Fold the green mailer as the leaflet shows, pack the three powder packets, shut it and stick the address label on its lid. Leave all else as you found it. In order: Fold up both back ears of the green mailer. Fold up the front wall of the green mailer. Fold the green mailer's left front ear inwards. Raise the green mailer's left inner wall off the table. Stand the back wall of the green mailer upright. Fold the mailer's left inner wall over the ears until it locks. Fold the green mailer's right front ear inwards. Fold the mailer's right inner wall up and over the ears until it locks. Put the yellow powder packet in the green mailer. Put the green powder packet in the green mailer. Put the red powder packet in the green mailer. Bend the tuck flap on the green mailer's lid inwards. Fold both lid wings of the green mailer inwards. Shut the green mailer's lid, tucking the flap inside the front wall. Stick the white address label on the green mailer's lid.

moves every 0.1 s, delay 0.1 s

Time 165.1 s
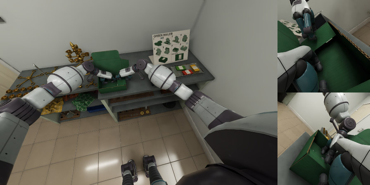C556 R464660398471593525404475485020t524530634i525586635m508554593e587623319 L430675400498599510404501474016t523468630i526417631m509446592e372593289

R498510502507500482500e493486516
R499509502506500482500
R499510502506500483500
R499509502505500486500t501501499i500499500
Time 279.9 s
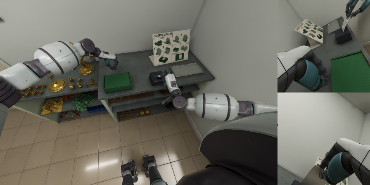C556 R547631381482547586490412546000t522548653i530564655m505565654e656583281 L447637407505600501414505449000t521451653i530436654m506437654e369568297

hold
hold
R500500501
Rm501498500
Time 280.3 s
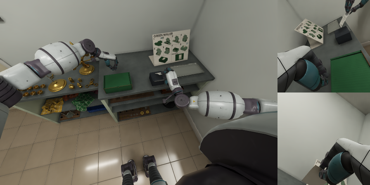C556 R547626380482547586490412546000t522547653i530564655m505565654e658580281 L447637407505600501414505449000t521451653i530436654m506437654e370569298

hold
R492500500
R479501501
R464503503
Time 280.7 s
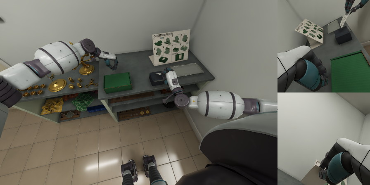C556 R546626380482547587490412546000t522547653i530564655m506565655e657581281 L447637408505600501414505449000t521451653i530436654m506437654e369569298

R452504504
R445504503e466546519
R443503502e462544521
R444503503e459542519
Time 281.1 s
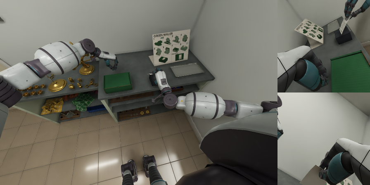C556 R527627381482547587490412546000t522547653i530564655m506565655e646598287 L447637407505600501414505449000t521451653i530436654m506437654e369568298

R444503503e456539517
R444504503e454536517
R445504503e452533516
R445503503e451530516
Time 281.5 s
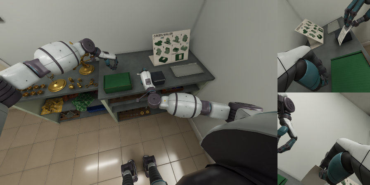C556 R502628383483547587490412546000t522547653i530564655m506565655e626615295 L447636407505600501414505449000t521451653i530436654m506437654e369568298

R444504502e449527515
R444504502e448524514
R445503503e447521512
R450503503e451516510
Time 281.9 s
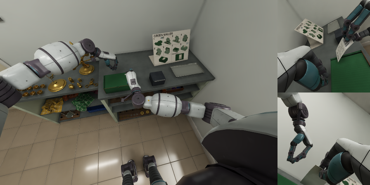C556 R478630384483547587491412546000t522547653i530564655m506565655e604627302 L447637407505600501414505449000t521451653i530436654m506437654e369568297

R459503502499500500500e460512508
R473501501e473507505
R488501500e489503502
hold
